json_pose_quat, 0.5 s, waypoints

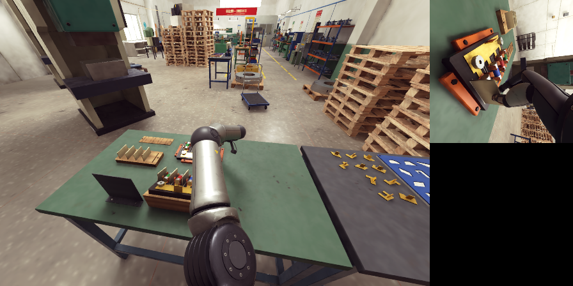R 160 -748 919, 6 -45 -89, 99 -6 9, 0, tips 12 34 105, 14 46 105, 6 37 53, -9 36 47. Base. Head -80 38. Camera 65 -88 1457, 14 -78 -62, -98 -17 0
{"arm": {"position": [0.160, -0.748, 0.919], "rotation": [0.190, 0.714, 0.660, -0.137], "gripper": 0.000, "thumb": [0.012, 0.034, 0.105], "index": [0.014, 0.046, 0.105], "middle": [0.006, 0.037, 0.053], "ring": [-0.009, 0.036, 0.047]}, "base": [0.000, 0.000, 0.000], "head": [-1.396, 0.662]}

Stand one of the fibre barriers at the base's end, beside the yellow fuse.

{"arm": {"position": [0.159, -0.747, 0.910], "thumb": [0.014, 0.042, 0.102], "index": [0.015, 0.038, 0.102], "middle": [0.005, 0.037, 0.054]}}
